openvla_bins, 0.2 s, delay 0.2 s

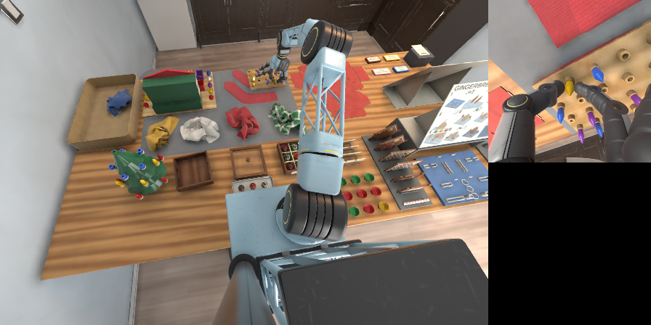R 212 -553 1181, -2 32 95, -92 -38 11, 14, tips 0 -20 176, 30 126 156, 0 17 178, -30 124 157. Base. Camera 1655, 0 -43 -90

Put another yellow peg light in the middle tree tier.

128 128 128 128 128 128 0 128 130 127 128 121 133 128 125 126 128 126 129 128 128 128
